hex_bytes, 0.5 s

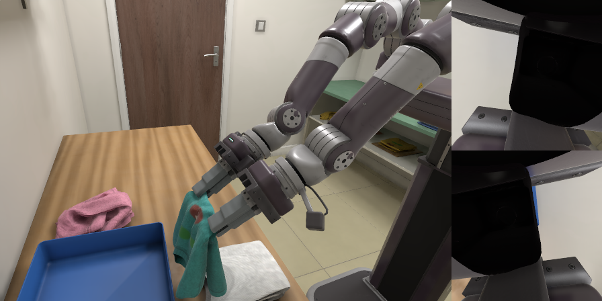R -31 316 439, -73 57 -36, -54 -82 -21, 6. L 4 316 347, -79 57 -22, 53 82 21, 4. Base. Camera 1326, 2 45 89, 100 -5 0

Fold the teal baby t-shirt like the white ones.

7FE7FF805800800800EC87FE7F680E800800800FC1800800800
